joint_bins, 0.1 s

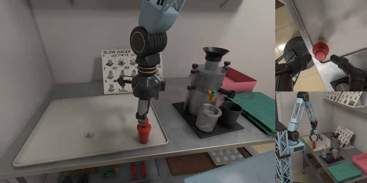R joints -22 22 2 134 -1 24 55, 476 187 147, -1 0 -100, 87 -50 -1, 48, tips 0 -37 176, 30 125 157, 0 34 178, -30 123 159. Torso joints 581. Camera 83 333 500, 83 -24 -51, -28 -96 1

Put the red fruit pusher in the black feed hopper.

128 131 128 127 128 126 128 71 128 131 128 128 128 128 128 125 128 128 128 128 128
